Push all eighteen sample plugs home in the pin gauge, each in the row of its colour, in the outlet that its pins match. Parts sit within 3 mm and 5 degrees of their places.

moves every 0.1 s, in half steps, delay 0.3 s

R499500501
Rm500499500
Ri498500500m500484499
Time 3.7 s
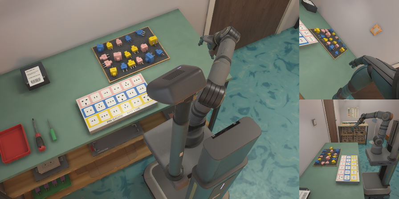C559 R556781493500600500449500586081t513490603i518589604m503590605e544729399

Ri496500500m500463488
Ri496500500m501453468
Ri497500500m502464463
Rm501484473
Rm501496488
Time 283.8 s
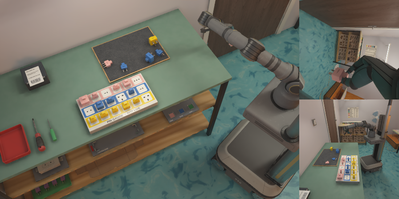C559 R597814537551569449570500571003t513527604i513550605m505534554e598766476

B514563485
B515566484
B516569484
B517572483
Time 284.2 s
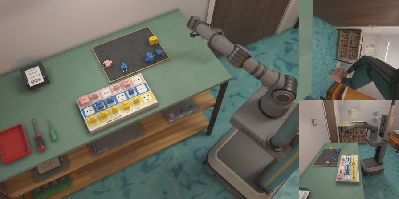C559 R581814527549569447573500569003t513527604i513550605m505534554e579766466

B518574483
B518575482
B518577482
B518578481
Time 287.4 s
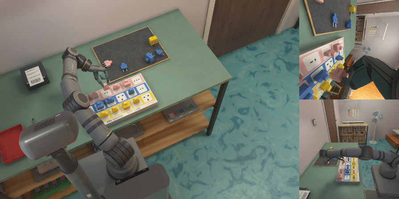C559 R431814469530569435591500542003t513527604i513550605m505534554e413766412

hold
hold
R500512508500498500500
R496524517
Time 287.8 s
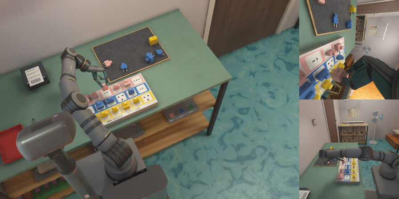C559 R430814469530569434591500542003t513527604i513550605m505534554e412766412

R493542528503494500500
R490550533503494500500
R490550528503494500500
R495546518
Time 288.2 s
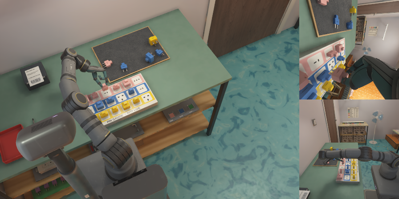C559 R430816470531569435590500543003t513527604i513550605m505534554e412767413

R497538508
R501530504
hold
R501508501
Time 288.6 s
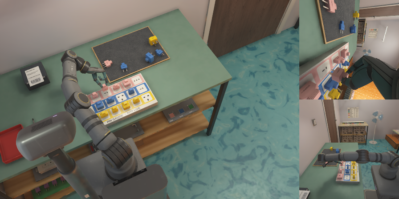C559 R428824475533570436589500545003t513527604i513550605m505534554e413775417

hold
hold
hold
R501500499
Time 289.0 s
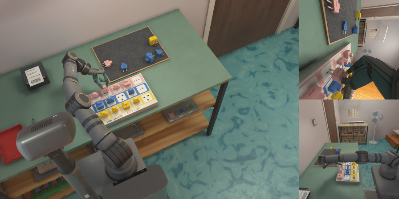C559 R428827475533570437589500545003t513527604i513550605m505534554e413776417

R501502499
R501506501
R501508501
R501510501
R500508500
R500510500
R500510500
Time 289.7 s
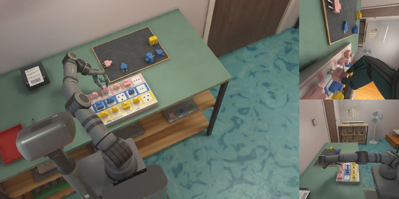C559 R428828475533570437589500545003t513527604i513550605m505534554e413777417

R503508500
hold
hold
hold
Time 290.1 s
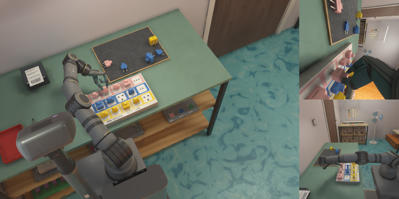C559 R428829475533570437589500545003t513527604i513550605m505534554e413777418

R500510500
R499516499
R499522499
R499524499
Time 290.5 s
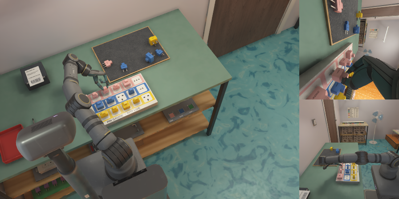C559 R429829475533570437589500545003t512527604i513550605m505534554e413777418

R499526499
R499528499
R499528499
hold
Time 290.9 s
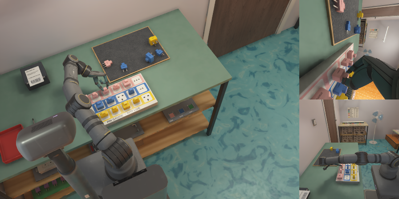C559 R428832475533570437589499545003t511527604i513551605m505534554e413779418

R500514500
R501506499
R501500499
R501494499
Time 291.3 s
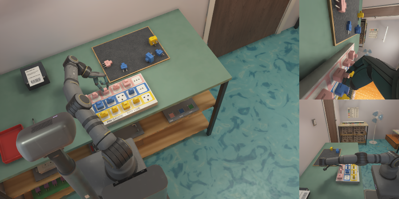C559 R428833475533570437589499545002t510528604i513551605m505534554e413780418

R503494500
hold
hold
R500496500
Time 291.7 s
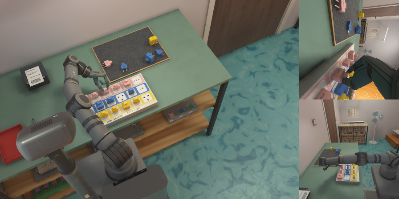C559 R428832475533570437589499545003t512527604i513551605m505534554e413779418

hold
Rt502517494i503483493
R500498500t499500500i500499500
Rt500499500i500501500
R503498500t500499500i500501500
R503494500t500498499i500501499
R503484500t500498500i500502500
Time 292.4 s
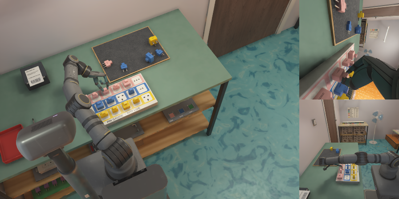C559 R428832475533570437589500546005t512526604i513553606m505534554e413778418

R498472507503498503500t500493500i500507500m500501503
R496460520505494506500t500494500i500506500m501501503
R489458548515484513500t500496500m501502506
R483464580527474521500i500501500m500502506
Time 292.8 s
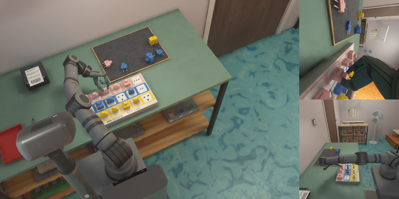C559 R428831475533570437589500545008t512523604i513555605m505534554e413777418

R475474606538464530500
R471484620547460533500m500500502
R473490613545462532500t501501500m500501501
R480494591537470526500
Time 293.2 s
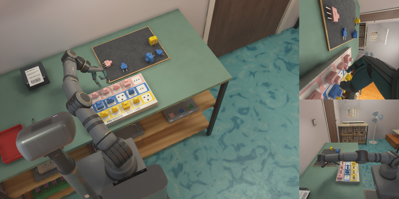C559 R427826481532576444586502551017t512518604i513560605m505535559e414775418

R487498560525480518500m500501501
R494500532
R496500514507496505500
hold
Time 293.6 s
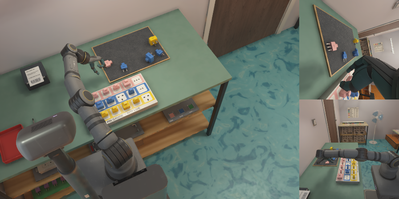C559 R423824499527591469573501568017t513519604i513560606m505536562e417774420

hold
hold
hold
B500495500
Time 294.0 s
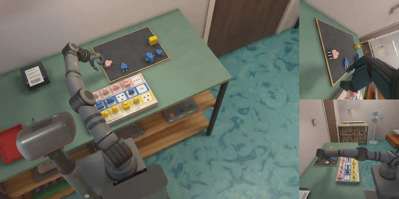C559 R421824504524594476570500571017t513519604i513560606m505537562e418773420

B500485500
B500473501
B500462501
B500452501
B500444501
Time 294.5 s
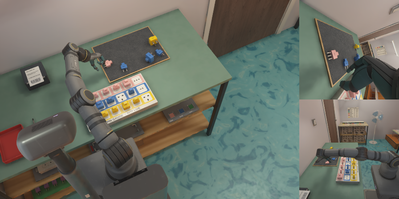C559 R423824504525594476570500571017t513519604i513560606m505537562e419773421

B500437502
B500431502
B500428502
B500426502
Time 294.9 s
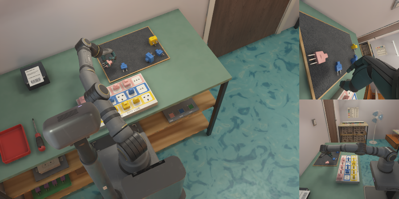C559 R439824512524594476570500571017t513519604i513560606m505537562e435773428

B500427502
B500430502
B500434501
B500440501
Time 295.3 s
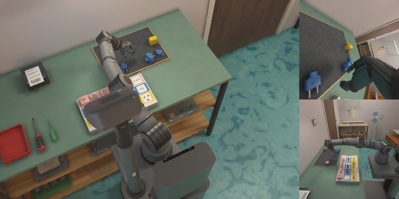C559 R464824524525594476570500572017t513519604i513560606m505537562e460773440

B500448501
B500458502
B500468501
B500479501
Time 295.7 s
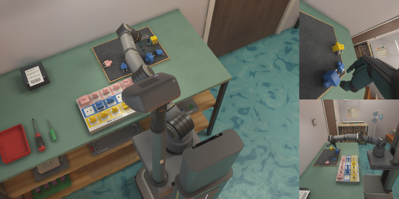C559 R487824535524594476569500572017t513519604i513560606m505537562e484773451

hold
hold
hold
hold
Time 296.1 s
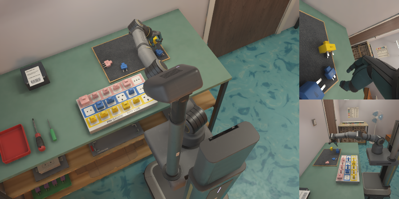C559 R499824541524594476569500572017t513519604i513560606m505537562e496773457

hold
hold
hold
B503499500
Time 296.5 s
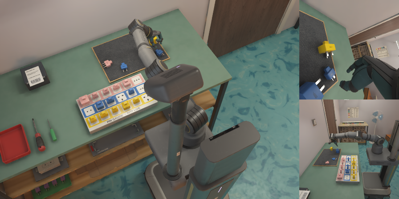C559 R499824541525594476569500572017t513519604i513560606m505537562e497773457

B512498500
B520497501
B519498501
hold
hold
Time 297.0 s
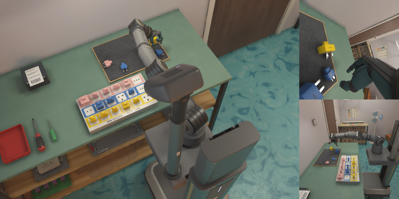C559 R499824543525594477569500572017t513519604i513560606m505537562e496773461

hold
hold
hold
R501512501
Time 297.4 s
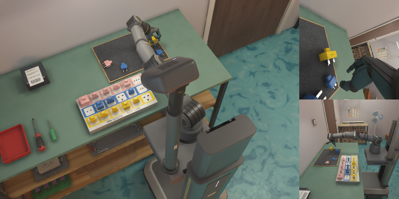C559 R497824547525594476569500572017t513519604i513560606m505537562e495773463

R501526501
R501544501500498500500
R501556501
R500562500
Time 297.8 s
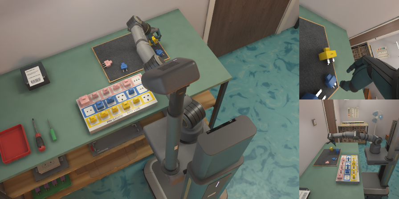C559 R497824547525594477569500572017t513519604i513560606m505537562e495773463

R501562501
R501558501
R503552500
R501542499
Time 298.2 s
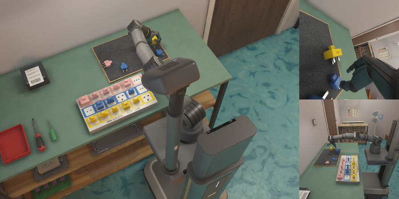C559 R497833547525594477568500573017t513519604i513560606m505537562e494777464

R500530500
R500518500
hold
hold
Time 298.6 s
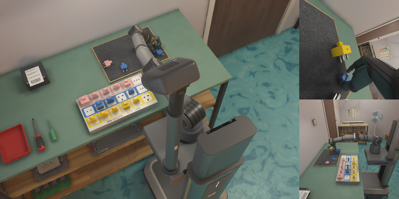C559 R497842547525594477568500573017t513519604i513560606m505537562e493780464

hold
hold
R503498500t500504500i500494500
hold
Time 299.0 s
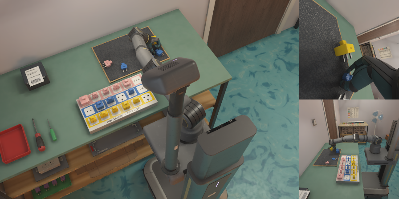C559 R497844547525594477568500573017t513519604i513560606m505537562e493781464

Rt500504500i500494499
Rt499504500i500494499
Ri500495500
Rt500503500
Rt501510497i501491497m500500499
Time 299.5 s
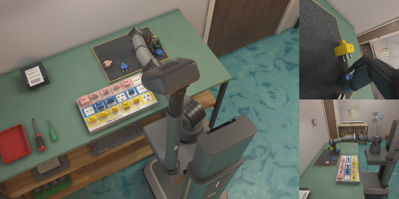C559 R497843547525594477568500573009t513524604i513553605m505537562e493780464

R501498501t503522491i504480490m500500497
R500488500t504531485i506472483
R500476500i506472485m500500497
R500450500t504530486i506472485m500500497
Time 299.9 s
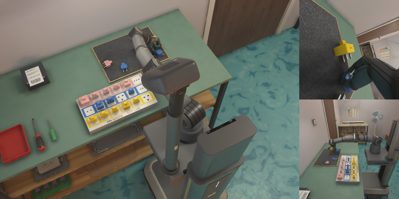C559 R497843547525594477568500573006t513525604i513551605m505537562e493780464

R500430500499498501500
R500414497497496503500i506471484m500500497
R496410490494492505500
R490424474487480515500
